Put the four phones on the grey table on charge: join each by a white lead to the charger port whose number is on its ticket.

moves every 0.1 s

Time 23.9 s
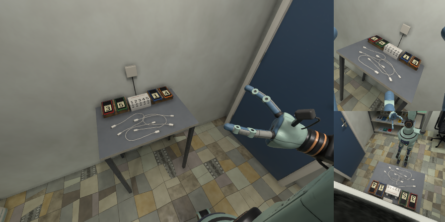C544 R550571318422507563562521575142t500418647i571541647m429541647e538510256

hold
B501499500
B502496501
B505493501
B507489502
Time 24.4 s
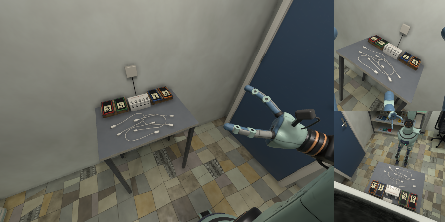C544 R550571318422507563563520575142t500418647i571541647m429541647e538510257

B510485503
B512481503
B514478504
B516475504
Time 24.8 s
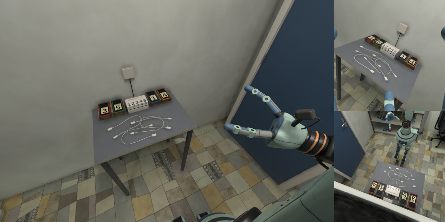C544 R550571318422507563563520575142t500418647i571541647m429541647e538510257

B518472505
B520470505
B521468506
B522466506
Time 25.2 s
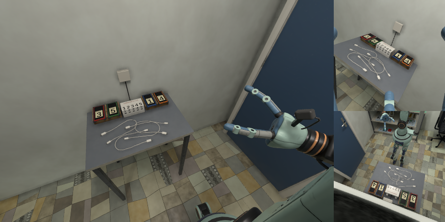C544 R550571317422507563563521575142t500418647i571541647m429541647e538510256

B523464506
B524463507
B525462507
B525462507
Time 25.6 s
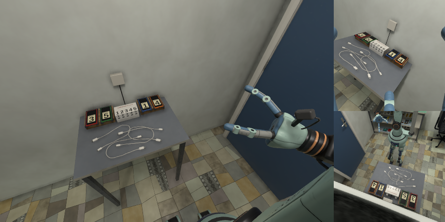C544 R550571317422507563563521575142t500418647i571541647m429541647e537510256

B525461507
B525462507
B524463506
B524463506
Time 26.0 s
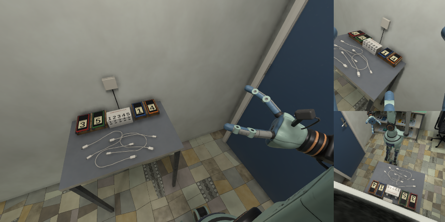C544 R550571317422507563562521575142t500418647i571541647m429541647e537510256

B523464506
B522466506
B520469506
B519471506
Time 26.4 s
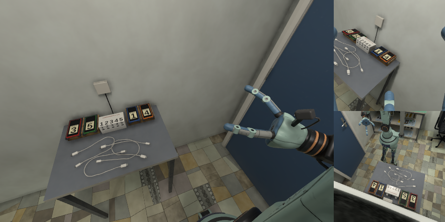C544 R550571317422507563562521575142t500418647i571541647m429541647e537510256

B517473505
B516476504
B514479503
B511482503
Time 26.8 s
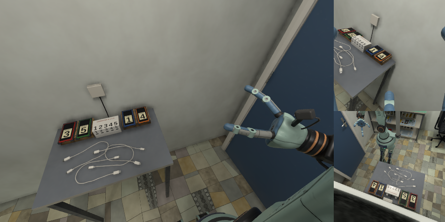C544 R550571317422507563562521575142t500418647i571541647m429541647e537510256

B509486503
B507490502
B505493501
hold
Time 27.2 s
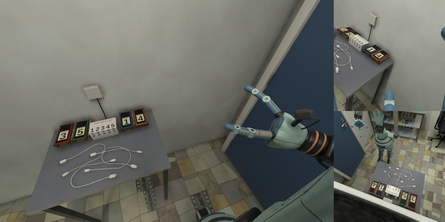C544 R550571317422507563562521575142t500418647i571541647m429541647e538510256

hold
hold
hold
hold
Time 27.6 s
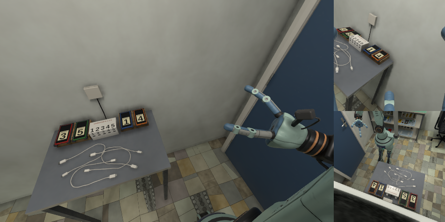C544 R550571318422507563562520575142t500418647i571541647m429541647e538510257

hold
hold
hold
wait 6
R498502501499497499500t500503500i497498500m503498500
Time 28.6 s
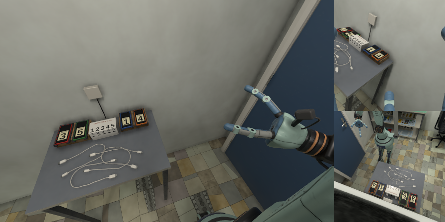C544 R550571317422507563562521575142t500418647i571541647m429541647e538510256

R496505502498493498500t500512500i490494500m510494500
R494508504496487497500i490494500m510494500
R491512506494480496500t500510499i491495499m509495499
R487518508493473493500t500507499i491495499m509495499
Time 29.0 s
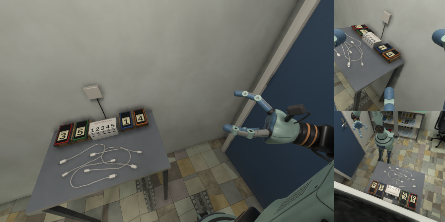C544 R547574319412514546548523585123t500430647i560535647m440534647e544510260

R484523510492468490500t500506500i490495500m510495500
R482526513492465489500t500506500i489494500m511494500
R481529514493463488500t500506500i489494500m511494500
R480532515495463486500t500507500i490494500m510494500
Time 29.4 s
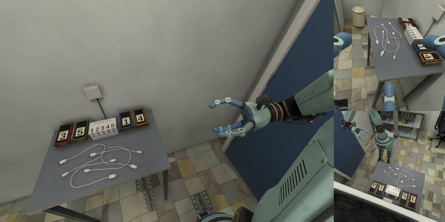C544 R539586322405531494503530595099t500438646i548528647m452528647e554513275

R479534517497464486500t500508500i490494499m510494499
R476536519499464485500t500508500i490494495m510494495
R473536521501464485500t500509500i490494492m510494492
R468537522503464486500t500509500i488493487m512493487
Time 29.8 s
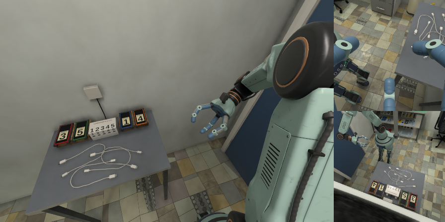C544 R530602329432549446459536584073t500448646i535521642m465520642e552522295

R464537522505465487500t500511498i489494490m511494490
R462535521506468487500t500512493i490494494m510494494
R459534520507469488500t500512490i491495498m509495498
R456532518509471490500t500512489i495497500m505497500
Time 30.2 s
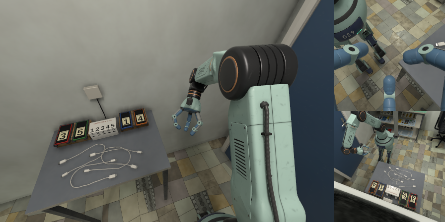C544 R516618338477563426430542558045t500462640i523513633m477513633e537534311

R454529516509473492500t500511492i496497500m504497500
R453527513510474493500t500508496i496498500m504498500
R451526510510475493500t500506499
R450523507510477494500t500505500i498499500
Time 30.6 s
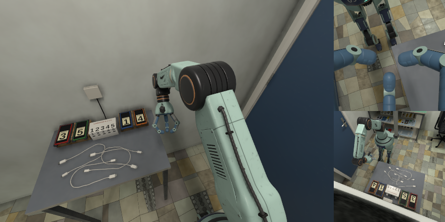C544 R496630345515573433417546532030t500473633i518511633m482511633e517546316

R449522504510478495500t500505500
R448520501511479497500t500503499i499499499m501499499
R448518498511480498500t500504498i496497497m504497497
R448517495511481498500t500501499i498499499m502499499
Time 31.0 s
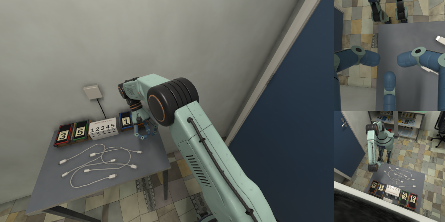C544 R474639347538580454413548511024t500478632i516509632m484509632e499555313

R448516492510481498500t500503499i496498498m504498498
R448514489510481499500t500501501i502501502m498501502
R449512486510482500500
R449511482510483500500i503502502
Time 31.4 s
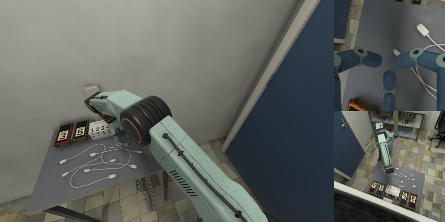C544 R452646344550584479414550493021t500480632i516509632m485509632e483564305

R450510480510484501500
R450509478510484501500m499501500
R452510477510484501500
R458519478508486502500
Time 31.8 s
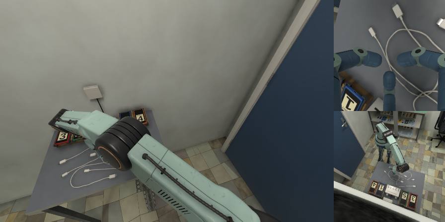C544 R430650336552585504417552480023t500480633i517510633m483510633e470573293

R467529482506489502500
R480536490504493501500
R490539496
R497531498501499501500
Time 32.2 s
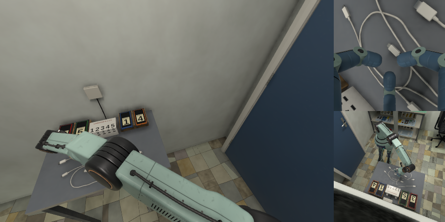C544 R420664331550585515419552474024t500480633i517510633m483510633e464585288

R500520500
R500509500
hold
R500500500
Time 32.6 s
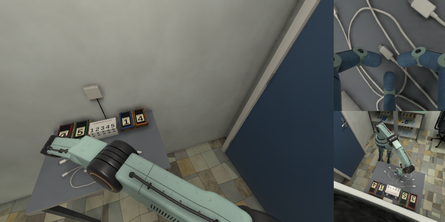C544 R419670331549586516419552474024t500480633i517510633m483510633e463587288

hold
R501500500t500505500i496497500m504497500
R503502502499501502500
R505504504499502504500t500505500i495497500m504497500
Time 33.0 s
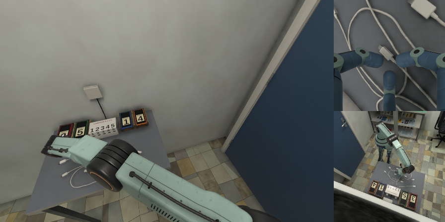C544 R420670331548586515418551474018t500484633i515508633m485508633e464586288

R509506508498504507500t500504500i495497500m505498500
R513509510497505509500t500504500i496498500m505498500
R512509509497505509500t500501499i498499498m502499498
R508509506498503506500t500505496i492495494m508495494
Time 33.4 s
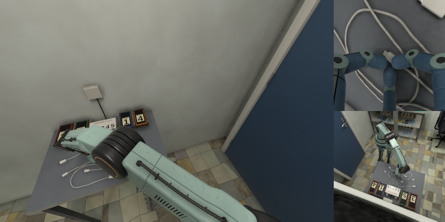C544 R424674334539592510411540478008t500488632i510506633m490506632e468577293

R504508503499502503500t500502499i496498498m503498498
R501507501t500505497i493496496m507496496
R500504500t500507496i490495493m509495493
Rt500499501i500501501m500500501
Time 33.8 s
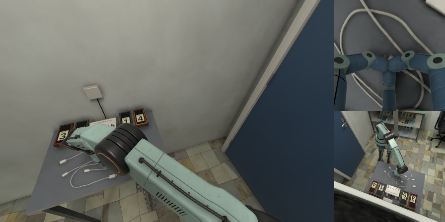C544 R425677335537593508410538479000t500492630i506502629m493503630e469577294

Rt500498503i503503503m497502503
hold
R500501501i503503503
R501501504i503503503
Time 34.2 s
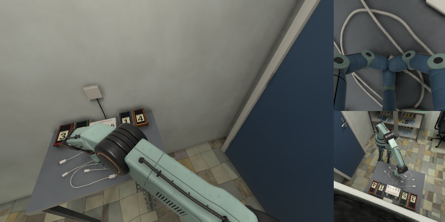C544 R425676335537593508410537479002t500489633i507503630m492504631e469577294

R501502509i503503504m499502502
R501502513i503503504
R502502514m500500501
R502503513i502504504
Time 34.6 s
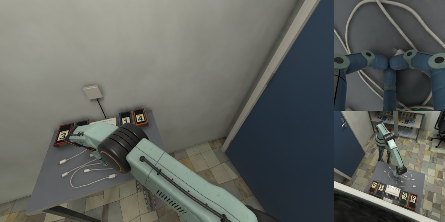C544 R425676340536593508410537479005t500489633i510504632m491506633e470579296

R501502511m500499500
R501501507
R501499503t500494500i505507501m495503500
R500498501502499497500t500491500i509509500m492505500
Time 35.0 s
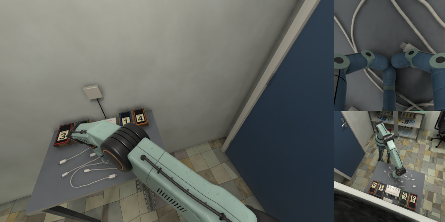C544 R426676342536593508410537479008t500489633i512506634m490505633e470581298

R499497500502499495500i510509499
R498498500502500493500i508506499m495503500
R498500500502500492500i504502499
R498502500502500493500i499498499
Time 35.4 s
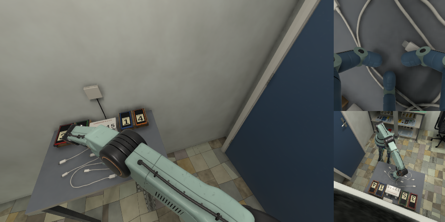C544 R426675343545589510414546479027t500481633i521514633m483510633e467588296

R499503499502500494500i498497500
Ri497497500
R501502500501500498500
Ri498499501
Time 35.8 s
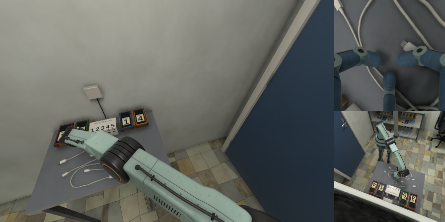C544 R425675343550586512416551480024t500480633i519510632m483510633e466594295

Ri498500501
R500502500500500500500t500505500i495498501m505497500
R500502498500499502500i495498500
R501502494499499505500t500505500i495498500
